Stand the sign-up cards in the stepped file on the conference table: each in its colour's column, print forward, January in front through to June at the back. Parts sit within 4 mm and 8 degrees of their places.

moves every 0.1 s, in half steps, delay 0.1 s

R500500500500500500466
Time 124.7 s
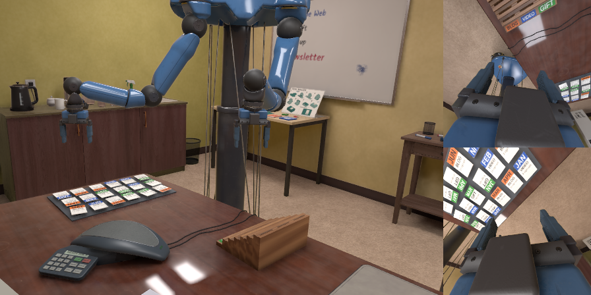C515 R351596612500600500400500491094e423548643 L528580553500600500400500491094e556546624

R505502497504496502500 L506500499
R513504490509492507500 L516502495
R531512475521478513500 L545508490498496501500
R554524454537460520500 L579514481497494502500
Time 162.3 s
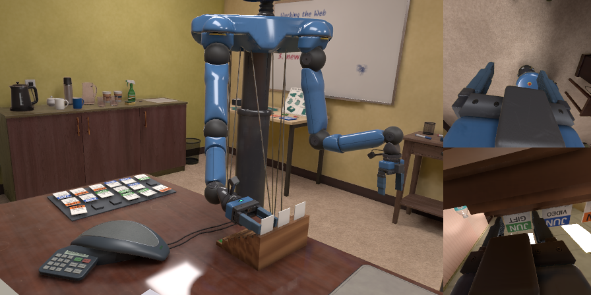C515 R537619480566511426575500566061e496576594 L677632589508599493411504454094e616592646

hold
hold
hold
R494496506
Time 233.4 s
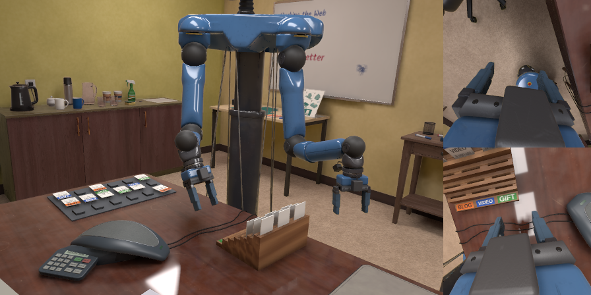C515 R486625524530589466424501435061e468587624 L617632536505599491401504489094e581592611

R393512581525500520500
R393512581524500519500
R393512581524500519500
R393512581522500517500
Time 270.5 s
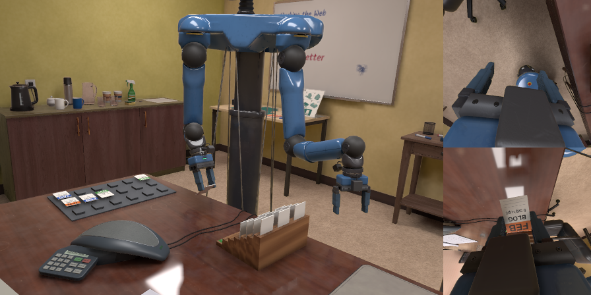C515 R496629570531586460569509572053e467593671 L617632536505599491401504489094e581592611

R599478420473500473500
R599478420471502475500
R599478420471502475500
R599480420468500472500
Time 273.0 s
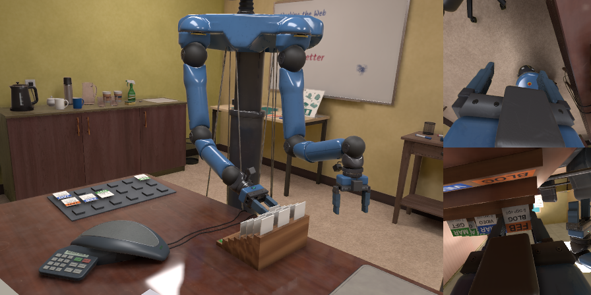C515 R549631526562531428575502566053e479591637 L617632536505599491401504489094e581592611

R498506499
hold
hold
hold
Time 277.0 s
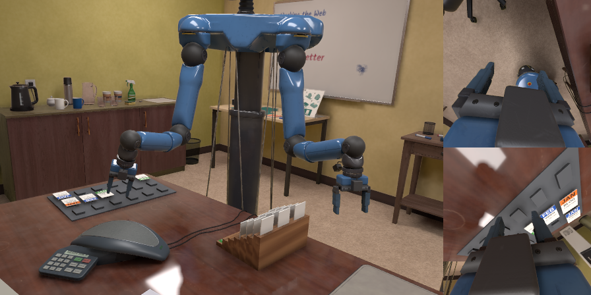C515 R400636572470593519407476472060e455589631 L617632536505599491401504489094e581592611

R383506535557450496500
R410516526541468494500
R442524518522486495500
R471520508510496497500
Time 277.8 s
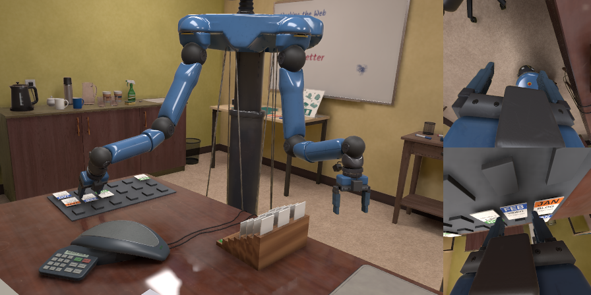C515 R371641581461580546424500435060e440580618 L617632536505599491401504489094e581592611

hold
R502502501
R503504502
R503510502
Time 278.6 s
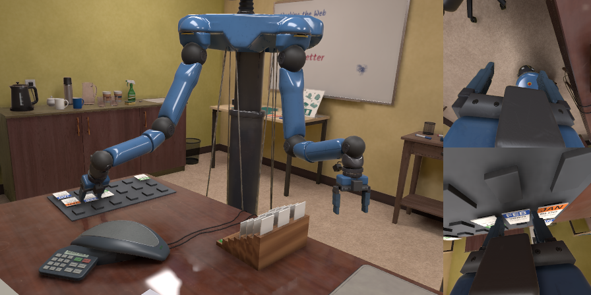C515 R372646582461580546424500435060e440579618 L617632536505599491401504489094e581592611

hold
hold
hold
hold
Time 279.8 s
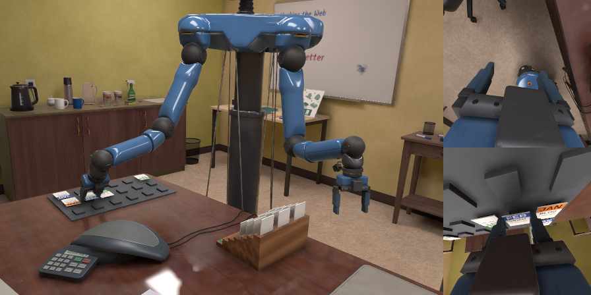C515 R372644581461580545424500435053e441580619 L617632536505599491401504489094e581592611

R601464460472498478500
R617474452465498473500
R624480450467498471500
R624482450468498472500
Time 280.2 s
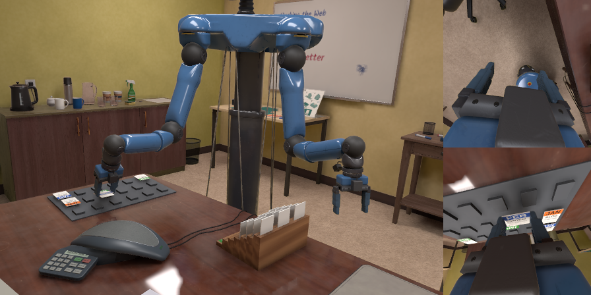C515 R393636573474593526425497434053e449586626 L617632536505599491401504489094e581592611

R621484450471498475500
R624484450475498477500
R625484451473498479500
R624482450475498480500
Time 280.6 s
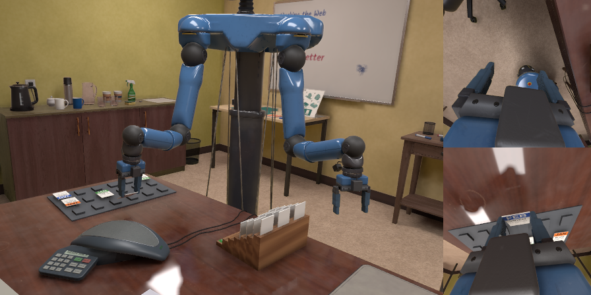C515 R423632561493600502426496433053e459590632 L617632536505599491401504489094e581592611

R622484452478500480500
R622484452478500480500
R624484450475498480500
R624482450475498480500
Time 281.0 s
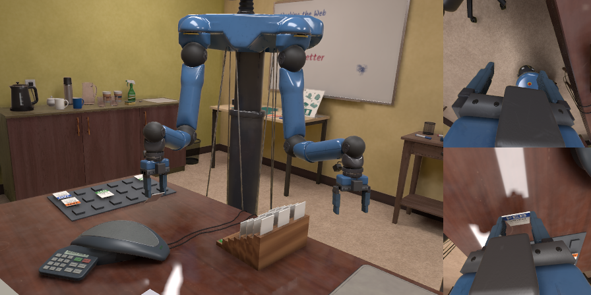C515 R447628552505599487426495433053e463591634 L617632536505599491401504489094e581592611

R624482450476498481500
R624484450476498481500
R624484450476498479500
R624484450475498477500
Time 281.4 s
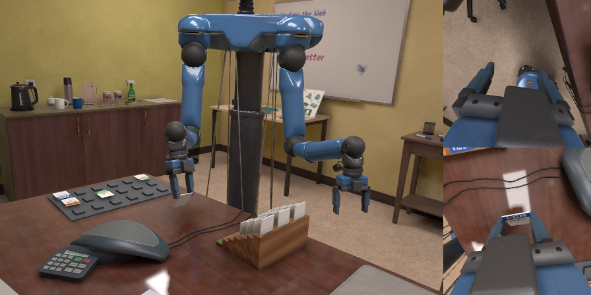C515 R477624539520593468426493433053e469591635 L617632536505599491401504489094e581592611

R624484450472498478500
R624484450472498478500
R625484448469498475500
R623484447467498474500
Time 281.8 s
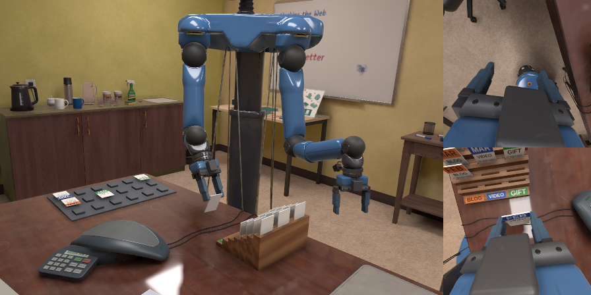C515 R504621528535580451426491433053e473591635 L617632536505599491401504489094e581592611

R617490449470498476500
R607498452475498480500
R583510459484500488500
R556518468
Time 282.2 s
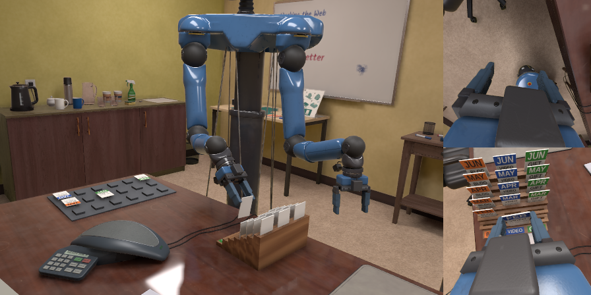C515 R529620518547562437426489434053e478589630 L617632536505599491401504489094e581592611

R528518484498500499500
R508514493
R500508500
hold
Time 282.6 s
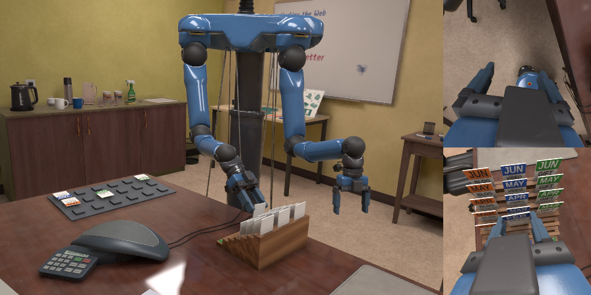C515 R534623515548560436425489434053e480588628 L617632536505599491401504489094e581592611

hold
hold
R500510500
R500520500501500498500
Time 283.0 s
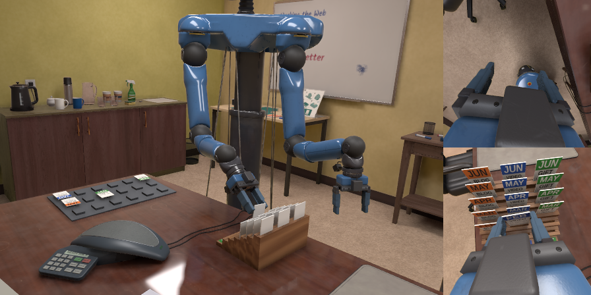C515 R534623515548560436425489434053e480588628 L617632536505599491401504489094e581592611

R502518501
R502514501501500498500
R498516499505500494500
R495518496509500489500
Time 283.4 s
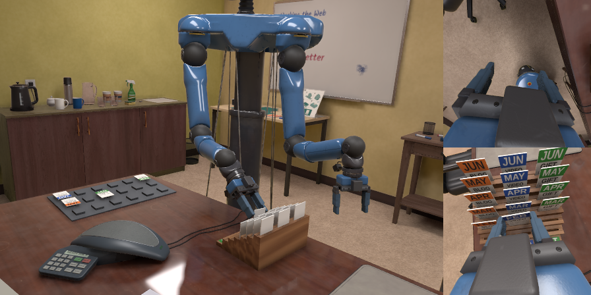C515 R534627515549560437425491434053e480588628 L617632536505599491401504489094e581592611

R495518496509500489500
R497516498508500493500
R497512500
R499506502
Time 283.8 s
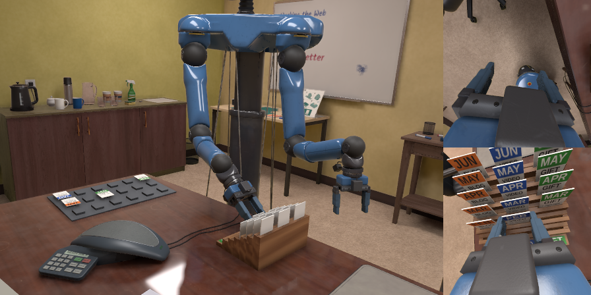C515 R533632514553561441425500434053e479587625 L617632536505599491401504489094e581592611

R500502500
hold
hold
hold
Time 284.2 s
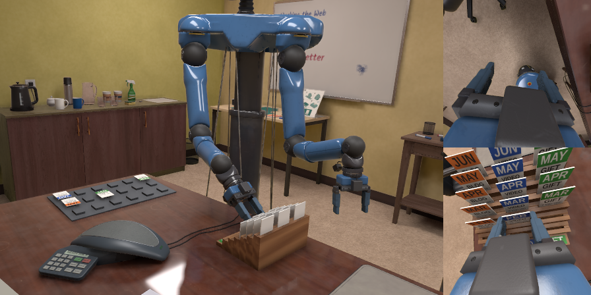C515 R533632514553561441425500434053e479587625 L617632536505599491401504489094e581592611

hold
R500500500500500500510
R500500500500500500508
hold
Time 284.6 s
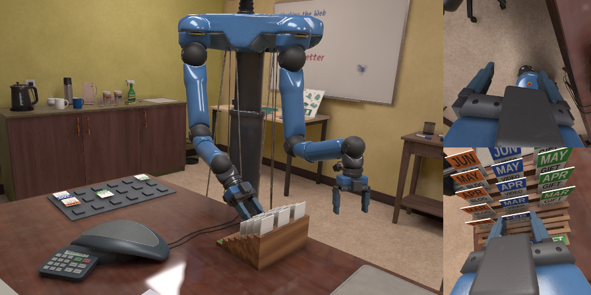C515 R533632514553561441425500434055e479587625 L617632536505599491401504489094e581592611

hold
hold
hold
hold
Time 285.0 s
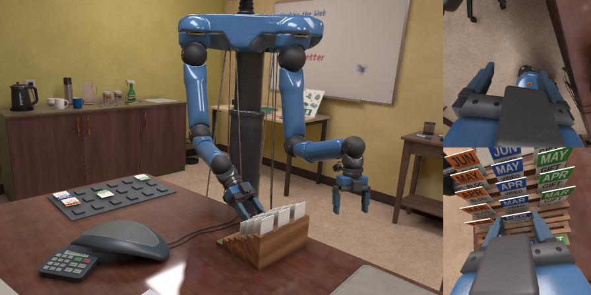C515 R533632514553561441425500434061e479587625 L617632536505599491401504489094e581592611

hold
hold
hold
R494494508
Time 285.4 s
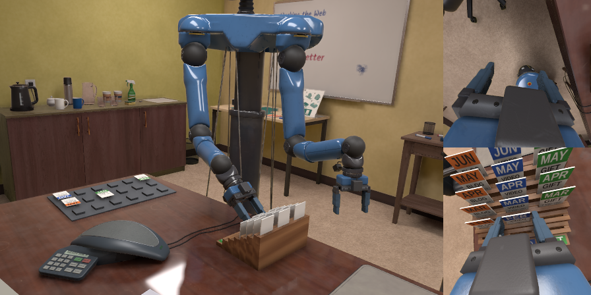C515 R533632514553561441425500434061e479587625 L617632536505599491401504489094e581592611

R482490519
R461484543502500507500
R439478567503498515500
R423486584509496525500
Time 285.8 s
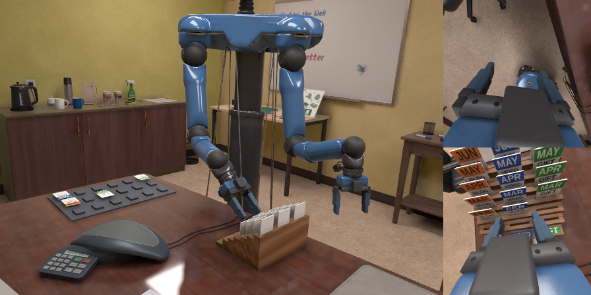C515 R525629523549565442425497433061e475591635 L617632536505599491401504489094e581592611

R414498593514496534500
R412504596517496536500
R409506596517496536500
R409508596517498536500
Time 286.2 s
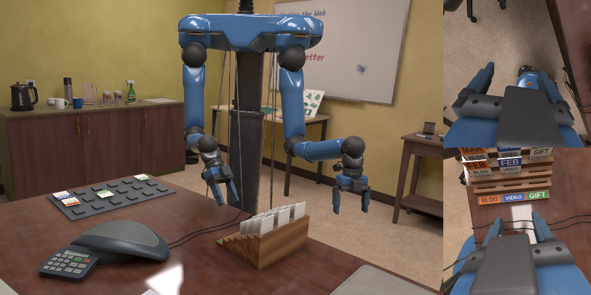C515 R505629544532581451430486430061e471594650 L617632536505599491401504489094e581592611

R409510596518498535500
R409510596518498532500
R407510598520500533500
R407510598522500533500
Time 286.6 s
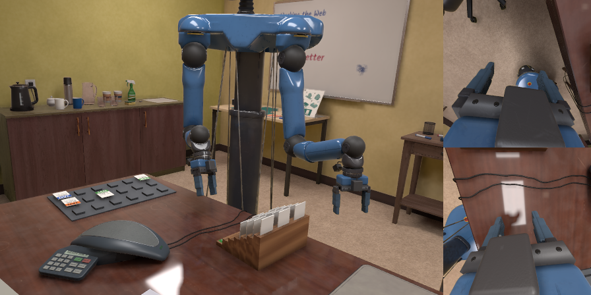C515 R485630565510592463435478427061e468594664 L617632536505599491401504489094e581592611

R407510598522500533500
R406510599525502533500
R406508599526502531500
R408508600528502532500
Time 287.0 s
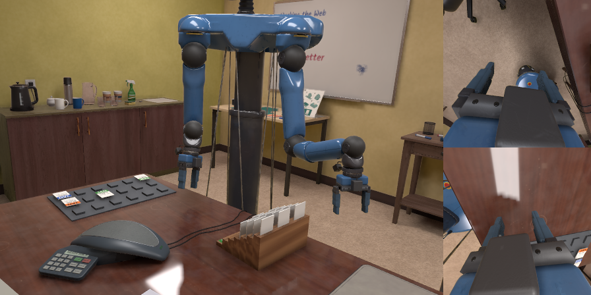C515 R465632587488597480439477424061e468592676 L617632536505599491401504489094e581592611

R408508600531504532500
R407508602534506532500
R408508600536508531500
R408506603539510531500
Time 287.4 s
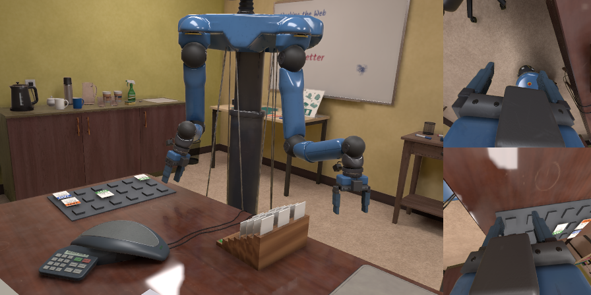C515 R445634609465594505441482421061e471590685 L617632536505599491401504489094e581592611

R408504603540512529500
R410506605542518528500
R414506603543522526500
R418506601543526524500
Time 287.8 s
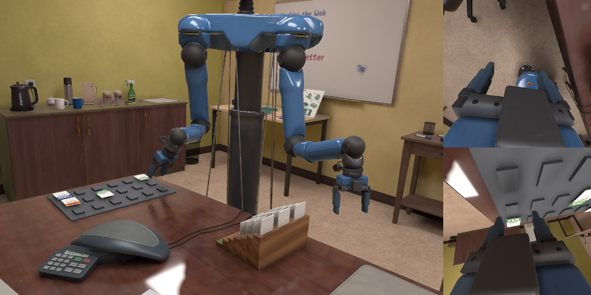C515 R425635632451579537433493426061e478589686 L617632536505599491401504489094e581592611

R425508591538526520500
R443518569526522513500
R464526545512516507500
R483522522505508504500
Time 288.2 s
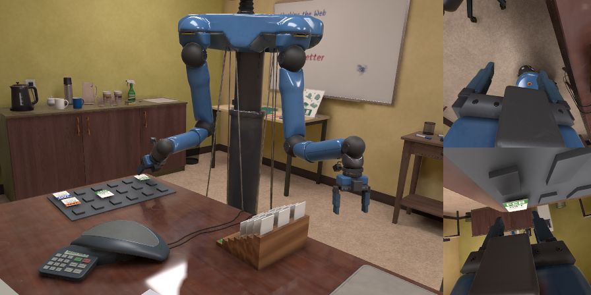C515 R413638646452565558423500436061e482590681 L617632536505599491401504489094e581592611

R494514508502502501500
hold
hold
hold
R498504499
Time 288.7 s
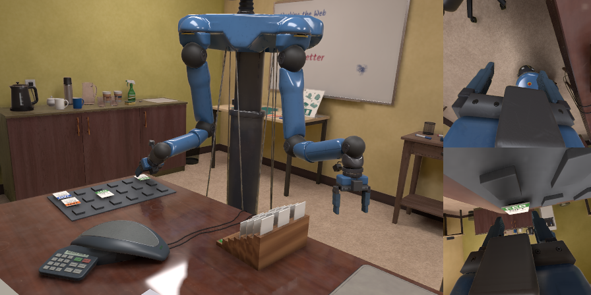C515 R412641648452564560421500438061e483590679 L617632536505599491401504489094e581592611

R497506500
R497512500
R497520500
R500520500
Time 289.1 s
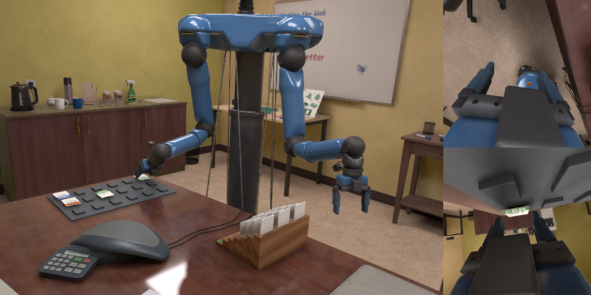C515 R411643648452564560421500438061e482591679 L617632536505599491401504489094e581592611

R500516500500500500488
R500510500
R500504500
hold
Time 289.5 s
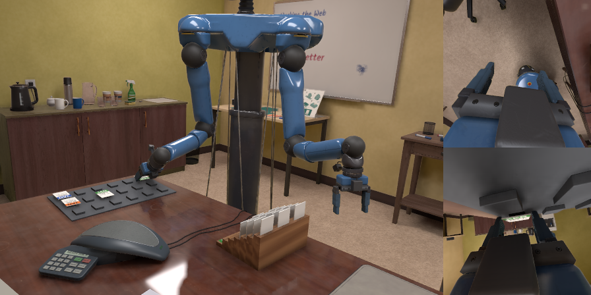C515 R411646648452564560421500438061e482591678 L617632536505599491401504489094e581592611

hold
R500500500
hold
R500500500500500500495
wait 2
R500488500
R504476495498498499500
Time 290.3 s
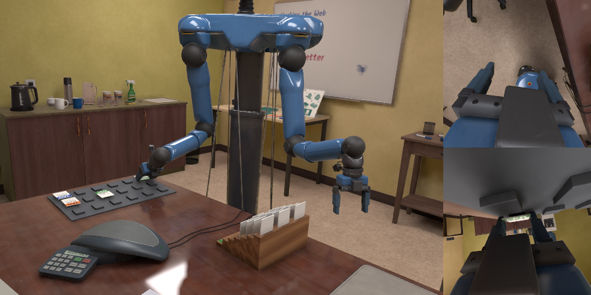C515 R411646648452564560421500438053e482591678 L617632536505599491401504489094e581592611

R522464466488490496500
R543458432478482493500
R562466406467476487500
R573476392461476482500
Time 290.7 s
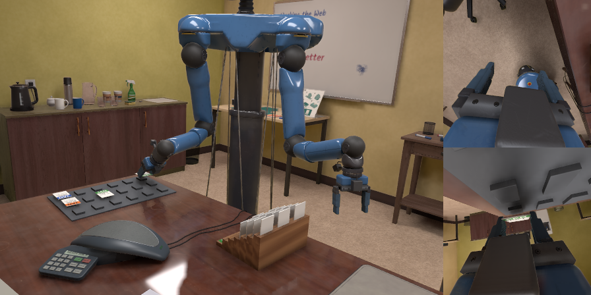C515 R418638638450572547428495431053e479590684 L617632536505599491401504489094e581592611

R577482387459478478500
R578484386459482478500
R581484385462486477500
R582484384463490476500
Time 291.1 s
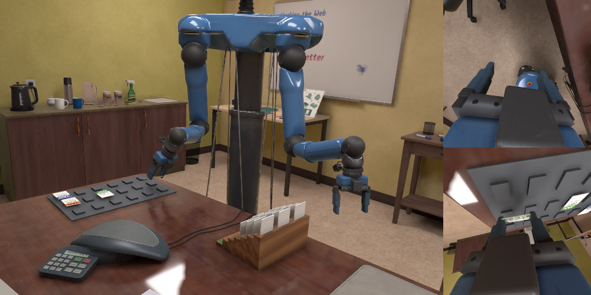C515 R432634616455588519437484424053e474590683 L617632536505599491401504489094e581592611

R583484385466492476500
R582482386466492476500
R582482386469494475500
R584484388473496473500
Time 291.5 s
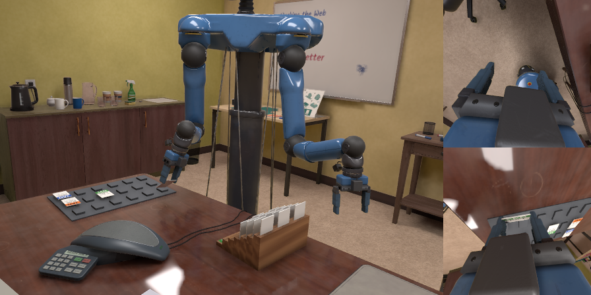C515 R453630588473596489439474425053e469593670 L617632536505599491401504489094e581592611

R584482388473496473500
R584482388474496472500
R585482389477498471500
R584482391478498473500
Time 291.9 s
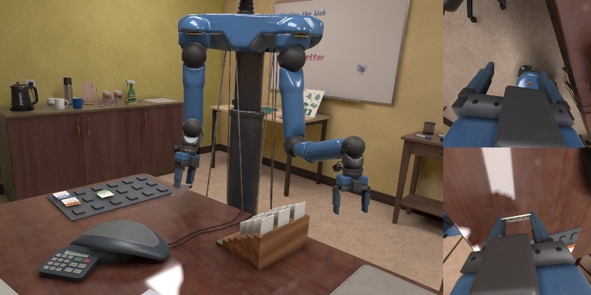C515 R471626564493595470435473429053e469594655 L617632536505599491401504489094e581592611

R584482391480498474500
R582482389483498474500
R584482391484500472500
R584482391484500472500
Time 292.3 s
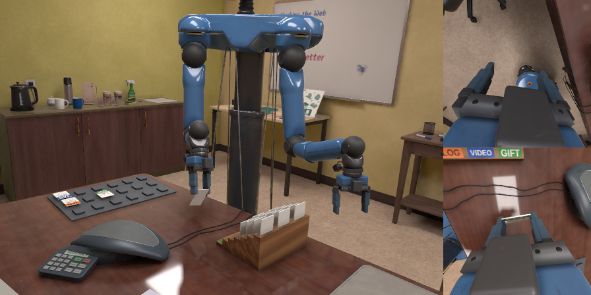C515 R487623543509591459432476431053e471593643 L617632536505599491401504489094e581592611

R583484392482500471500
R583486392485500470500
R579492397488502473500
R573498405491502475500
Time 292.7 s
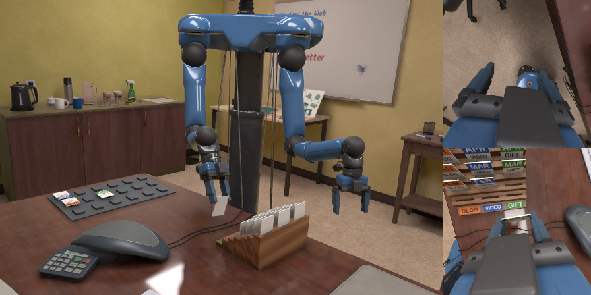C515 R508620516529581449427484434053e476586622 L617632536505599491401504489094e581592611

R557508425
R539518447499500494500
R521518473
R506512492
